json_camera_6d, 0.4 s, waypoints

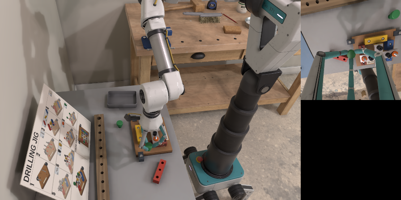R -6 183 1005, -5 69 72, 50 -61 62, 22, tips 0 -17 198, 17 9 199, -14 10 199. Camera 944, 5 -70 -72
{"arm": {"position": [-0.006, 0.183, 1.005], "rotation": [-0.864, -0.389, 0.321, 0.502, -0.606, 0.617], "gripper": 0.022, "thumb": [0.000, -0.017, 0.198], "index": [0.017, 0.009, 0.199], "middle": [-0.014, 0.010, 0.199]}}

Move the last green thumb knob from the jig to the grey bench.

{"arm": {"position": [-0.045, 0.268, 0.993], "rotation": [-0.323, -0.690, 0.648, 0.945, -0.196, 0.262], "gripper": 0.007, "thumb": [0.000, 0.004, 0.191], "index": [-0.017, -0.007, 0.183], "middle": [0.015, -0.008, 0.185]}}
